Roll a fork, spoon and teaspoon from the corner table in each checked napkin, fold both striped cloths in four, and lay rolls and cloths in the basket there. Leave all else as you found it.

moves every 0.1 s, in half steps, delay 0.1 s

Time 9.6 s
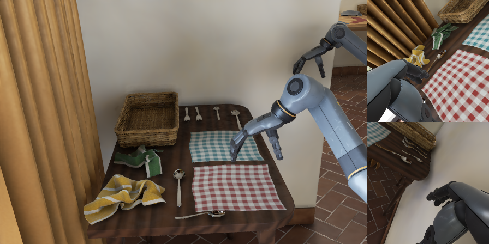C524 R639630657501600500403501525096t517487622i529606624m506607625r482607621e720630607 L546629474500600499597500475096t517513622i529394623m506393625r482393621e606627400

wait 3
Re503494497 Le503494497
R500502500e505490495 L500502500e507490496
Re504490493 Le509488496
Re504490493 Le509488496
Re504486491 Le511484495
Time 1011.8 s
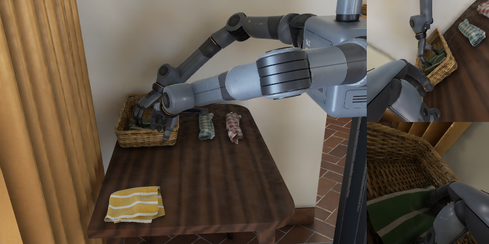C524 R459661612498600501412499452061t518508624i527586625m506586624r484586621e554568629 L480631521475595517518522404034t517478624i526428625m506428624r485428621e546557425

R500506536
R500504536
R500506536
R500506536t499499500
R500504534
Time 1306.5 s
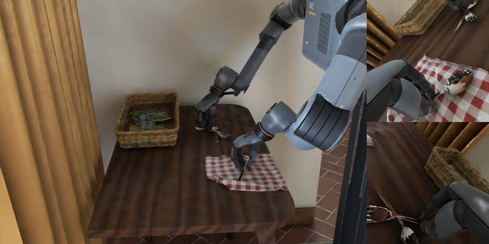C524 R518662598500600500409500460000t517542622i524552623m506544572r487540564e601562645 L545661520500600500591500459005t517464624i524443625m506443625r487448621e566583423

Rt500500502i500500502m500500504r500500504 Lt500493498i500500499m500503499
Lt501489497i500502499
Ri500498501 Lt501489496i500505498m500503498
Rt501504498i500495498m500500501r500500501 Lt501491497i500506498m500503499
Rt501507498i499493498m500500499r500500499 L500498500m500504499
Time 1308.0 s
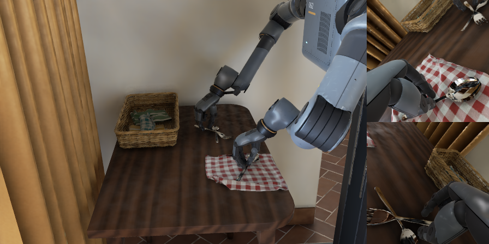C524 R518662597500600500409500460008t517529624i525564625m506544575r487540567e601562645 L546659519500600500595500469000t517459624i524445625m506446625r487448621e567585424

L509500495500484500500t501494498i500505498m500502499
L506500497500490500500t500495499i500504499
L502500500500496500500t501495499
Lt501496499
Lt501497499i500503499m500501500
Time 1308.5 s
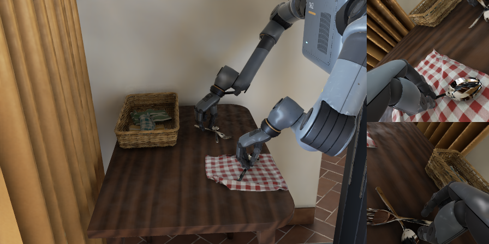C524 R518662597500600500409500460008t517529624i525564625m506544575r487540567e601562645 L548659518500600500598500479000t516458624i524447625m506448624r487448621e570588424

hold
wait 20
Lt500497499i500502499
hold
hold
Lt501496499i500503499
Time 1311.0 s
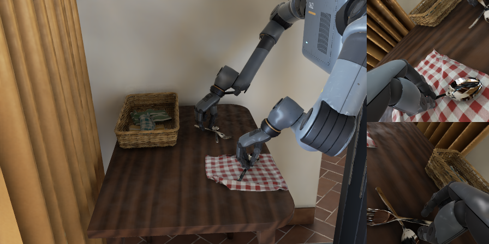C524 R518662597500600500409500460008t517529624i525564625m506544575r487540567e601562645 L548659518500600500598500479000t516458624i524447625m506448625r487448621e570588425

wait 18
L496500496500508500500t500499499i500501500m500500499r500499500
L491500495500514500500t500505500i500495500m500494500r499494500
L489500493500516500500t500511500i501493499m500490500r499490500
L491500495500516500500t501512500i501488500m500488500r499492499
R502500500 L493500495500516500500i501491500r499492500
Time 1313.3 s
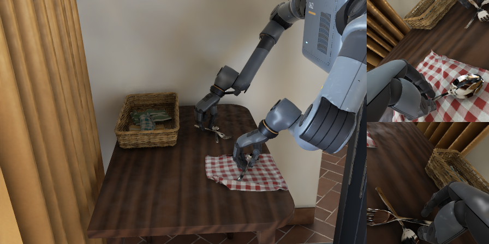C524 R518662597500600500409500460008t517529624i525564625m506544575r487540567e601562645 L546659517500600500595500469007t516465624i524442624m506441624r486441621e569585422

L494500497500518500500
L496500498500518500500t500502500
R500500498 L498502496500516500500
L500504498r500499500
R500502500 L500504500
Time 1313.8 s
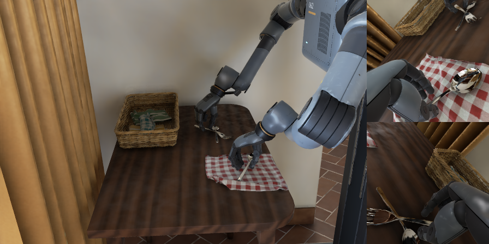C524 R518662597500600500409500460008t517529624i525564625m506544575r487540567e602562645 L545659516500600500589500455020t517472624i525435625m506435624r486435621e567580420

R500504500 L500508500
R500506500 L500510500e494500505
R500506500 L500512500e494500505
R500506500 L500512500e500504504
R502504500 L500508500
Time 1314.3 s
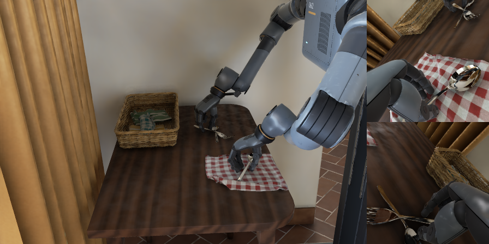C524 R518663597500600500409500459008t517529624i525564625m506544575r487540567e602563645 L545662516500600500589500455020t517472624i525435625m506435624r486434621e567580420

R502502500 L500504500500502500500
hold
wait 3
Rt500505500i500495500 L500500500t500495500i500505500m500504500r500505500
R500502500 L500498500
Rt500505500i499494500 Lt500495500i500505500m500504500r500505500
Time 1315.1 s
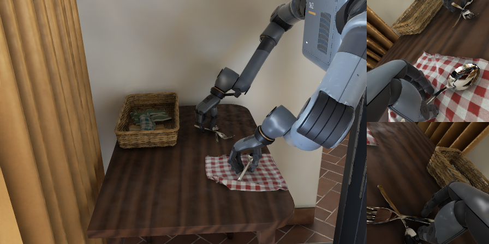C524 R518663597500600500409500460007t517530624i525562625m506544575r487540567e602563645 L545663516500600500589500454019t517471624i525436625m506436624r486435621e567581421

Rt500505500i499494500 Lt500495500i499505500m500504500r500505500
Rt500506500i499494500 Lt500496500i500505500m500504500r500505500
Rt500506500i499494500 Lt500495500i499506500m500504500r500505500
Rt501504499i500496499 Lt500500499i499506500m500502500r500505500
Rt501509497i499492496m500500498r500500498 Lt500495499i500503499r501506500
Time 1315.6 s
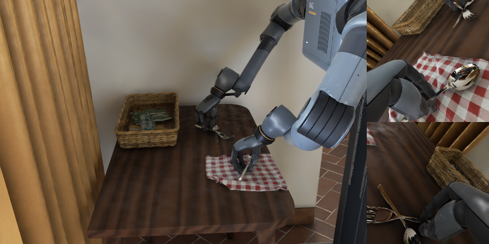C524 R518663597500600500409500460000t516534625i524555626m506544575r487540567e602563645 L545662516500600500589500454005t517465624i524444625m506442625r487444621e567581421

Rt502514495i499487494m500500497r500500497 Lt501489497i500506497m500503499
Rt502515494i499487494m500500497r500500497 Lt501484495i499508496m500504498
Ri499490496m500500497r500500497 Lt501484495
Rt502510497m500500497r500500497
Rm500500497r500500497
